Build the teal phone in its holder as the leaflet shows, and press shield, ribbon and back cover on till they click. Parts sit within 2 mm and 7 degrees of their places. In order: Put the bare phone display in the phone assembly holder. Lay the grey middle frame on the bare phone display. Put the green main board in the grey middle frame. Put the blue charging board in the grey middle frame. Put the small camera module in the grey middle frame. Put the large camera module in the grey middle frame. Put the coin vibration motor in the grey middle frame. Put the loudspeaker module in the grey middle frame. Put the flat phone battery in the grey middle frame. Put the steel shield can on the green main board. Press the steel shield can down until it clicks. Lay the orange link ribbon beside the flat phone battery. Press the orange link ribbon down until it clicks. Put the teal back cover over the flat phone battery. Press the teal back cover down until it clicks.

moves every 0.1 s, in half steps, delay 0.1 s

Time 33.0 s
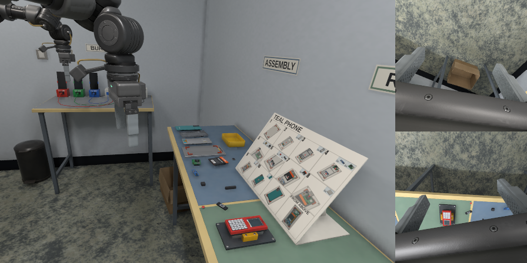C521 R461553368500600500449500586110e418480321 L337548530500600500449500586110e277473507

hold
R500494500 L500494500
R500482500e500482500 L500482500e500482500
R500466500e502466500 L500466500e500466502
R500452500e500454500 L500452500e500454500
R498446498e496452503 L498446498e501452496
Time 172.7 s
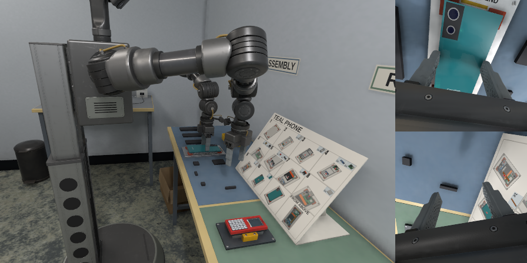C521 R542605438498600499575502566067e529503389 L516621505500600500524500403051e485523549

L492500499500500500460
L494500499500500500463
L496502499
L498506500
L498506500
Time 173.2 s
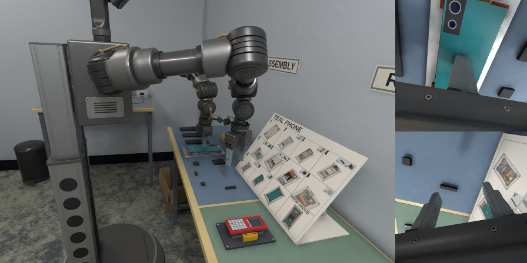C521 R542605438498600499575502566067e529503389 L514621504501600500524500403000e485523550

L498508500
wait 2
L498514500
L500518500
L500524500
L498530500
L498534500
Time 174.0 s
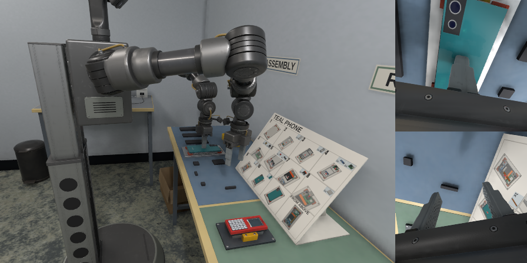C521 R542604438499600499575502566067e529503389 L514621504501600500524500403000e485524550

L498538500
hold
hold
L498524500
L498514500
L498510500
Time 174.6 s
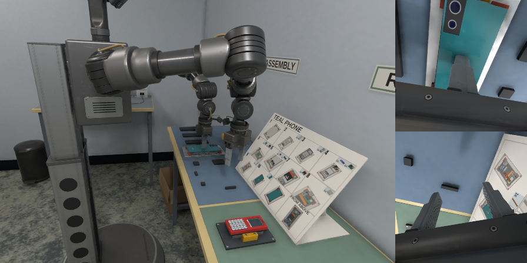C521 R542605438498600499575502566067e529504389 L514621504501600500524500403000e485524550

hold
hold
hold
hold
L500514500
L500518500
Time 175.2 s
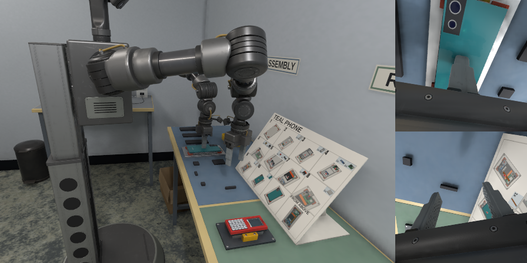C521 R542605438498600499575502566067e529503389 L514621504501600500524500403000e485524550

L500524500
L498530500
L498532500
hold
hold
L498542500
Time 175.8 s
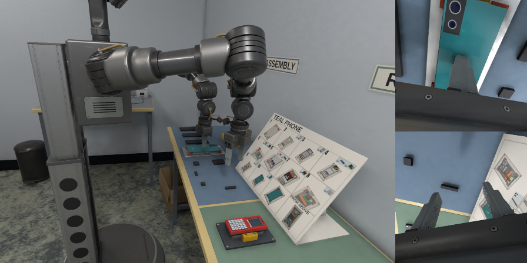C521 R542604438499600499575502566067e529504389 L514621504501600500524500403000e485524550

L498550500
L498552500
hold
hold
L498532500
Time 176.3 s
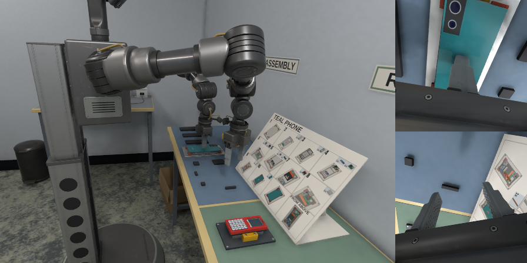C521 R541604438499600499575502566067e529504389 L514621504501600500524500403000e485524549

L506504501500500500510
R506504501 L506504501500500500505
L506506501
hold
hold
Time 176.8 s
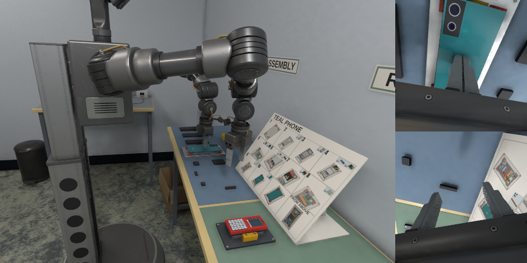C521 R542605438498600499575502566067e529504389 L515621504501600500524500403000e485524549

L494500501
L490496499498502502500
hold
hold
hold
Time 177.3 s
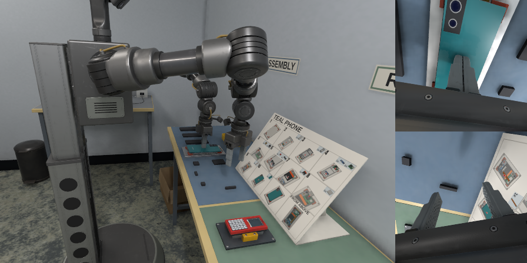C521 R542605438498600499575502566067e529504389 L514621504500600500523499403000e485523550

hold
hold
L516500496
L531498490500498500500
L533500488
L525504491
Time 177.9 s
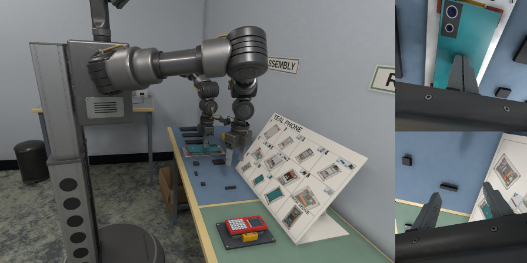C521 R542605438498600499575502566067e529504389 L518620503500600499524499403000e486524547

L513508494
L504510499
hold
L496506503
hold
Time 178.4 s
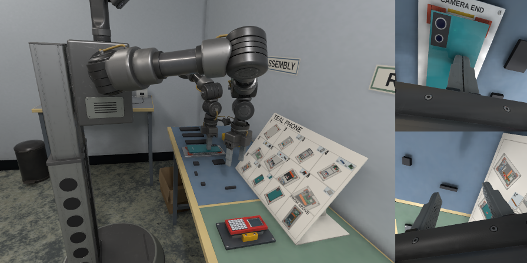C521 R542605438498600499575502566067e529504389 L521621502500600499524499403000e486524545

L495506505
hold
L493504505
L493506505502500502500
L493506505
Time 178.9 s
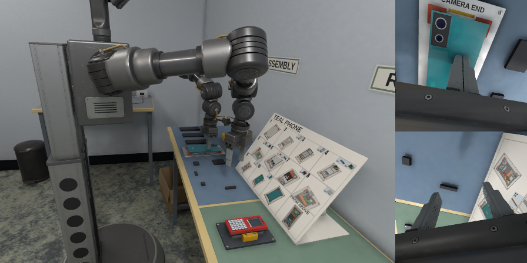C521 R542605438498600499575502566067e529504389 L520621502501600499524499403000e486524545

hold
hold
hold
L493504507
hold
hold
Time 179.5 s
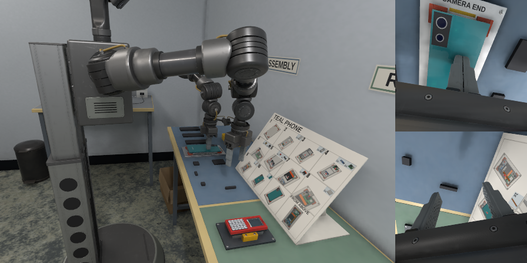C521 R542605438498600499575502566067e529504389 L520621503501600500524500403000e486524546

L495506509
hold
hold
hold
hold
L497498504
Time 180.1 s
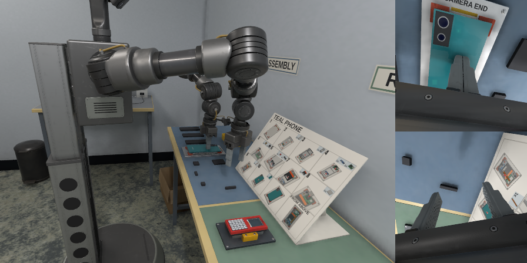C521 R542605438498600499575502566067e529504389 L520621503500600500524500403000e486524546

L498492502
hold
hold
hold
L501496504500500500540
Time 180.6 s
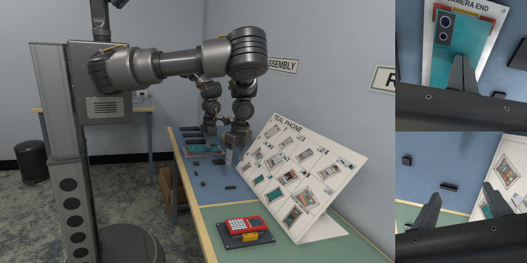C521 R542605438498600499575502566067e529504389 L520620503500600500524500403000e486524546

L499494510500500500540
L500494512500500500540
L499498510500500500540
L499500508500500500540
L499502506500500500540
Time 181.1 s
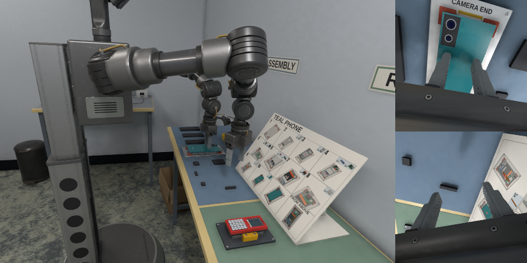C521 R542605438498600499575502566067e529504389 L520619506500600500524500403048e486523548

L499504504500500500538
hold
L500506502
L500508500
L500514500
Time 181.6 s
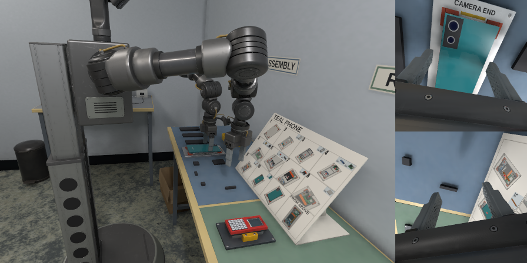C521 R542605438498600499575502566067e529504389 L520621506500600500524500403086e485524548

L498516500
hold
L498504500
hold
L500500500
hold
L500500500500500500485
hold
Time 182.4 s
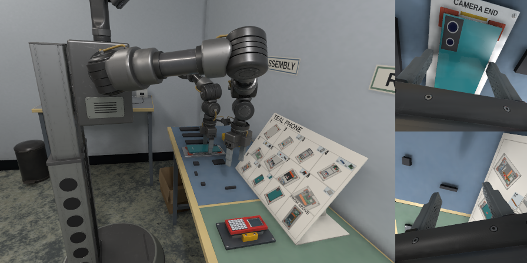C521 R542605438498600499575502566067e529504389 L519623506500600500524500403086e485525548

L500500500498502500500
hold
L498500502500500500500
hold
L500500502500500500496
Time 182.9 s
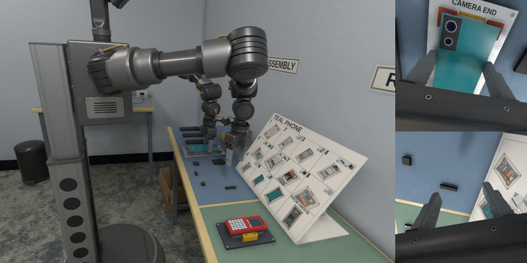C521 R542605438498600499575502566067e529504389 L519623506500600500524500403074e485525548

hold
hold
L498500502
hold
L496500501
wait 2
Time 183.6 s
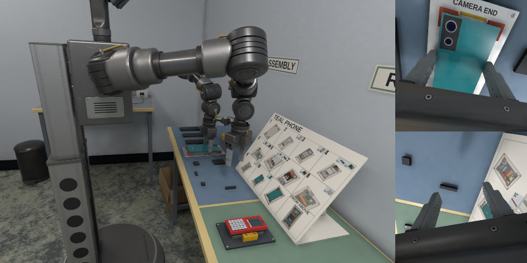C521 R542605438498600499575502566067e529504389 L519623506500600499524499403074e485525549

hold
L498498500500502500510
hold
hold
L500500500
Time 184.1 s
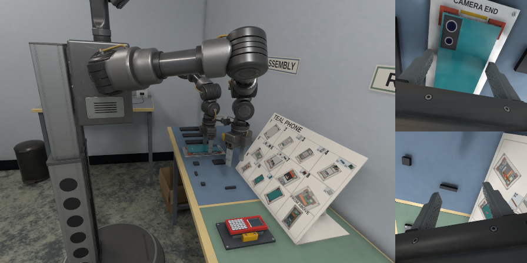C521 R542605438498600499575502566067e529504389 L519623506500600499524499403084e485525549

L500494500
L500484500
L500482500
hold
L500496500
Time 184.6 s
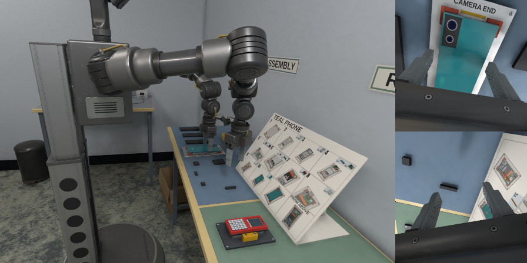C521 R542605438498600499575502566067e529504389 L519620506500600499523499403084e485524549

hold
hold
L496500499500500500460
L492502497500500500460
L490502497500500500460
L488502498500500500460
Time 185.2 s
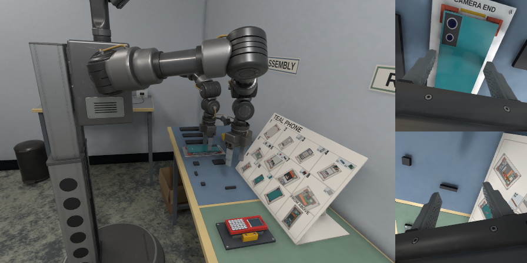C521 R542605438498600499575502566067e529504389 L518620506500600500523500403063e485524549

L487502496500500500460
L487502496500500500460
L488502498502500500473
L490502497
L492502497500500500500
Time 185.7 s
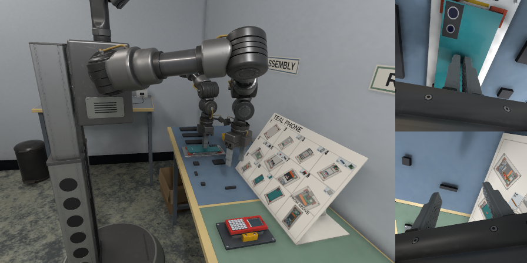C521 R542605438498600499575502566067e529504389 L515621505500600500523500403000e485524550

L494502499
L496502501
L498504500
L500506500
L500506500
